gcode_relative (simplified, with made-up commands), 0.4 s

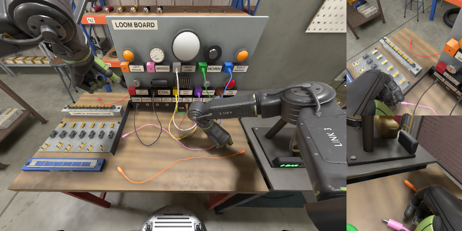R 435 -227 15, 27 -28 -92, -73 -68 -1, 11, tips 17 28 106, 18 65 108, 6 43 75, -10 41 66, -22 39 60. L 439 186 318, 29 -43 -86, -37 -87 31, 11, tips 18 -29 107, 18 -65 108, 6 -44 74, -10 -40 67, -21 -39 59. Base. Head 0 47. Camera 103 1 541, 68 0 -73, 0 -100 0

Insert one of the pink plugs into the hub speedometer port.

T1 G91 G1 X5.2 Y-6.6 Z-4.2 A0.0 B0.0 C0.0 S11.3
